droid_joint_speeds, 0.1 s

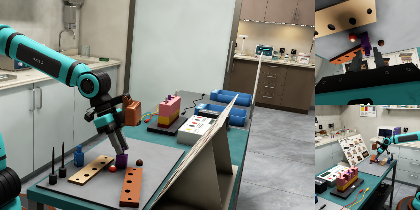R joints -8 -17 123 0 45 0, 574 70 74, 49 7 -87, -13 99 0, 31. Camera 1084 -755 480, -42 87 -25, 88 46 10

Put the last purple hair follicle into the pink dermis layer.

[0.01, 0.00, 0.01, 0.01, -0.01, -0.01, 1.00]
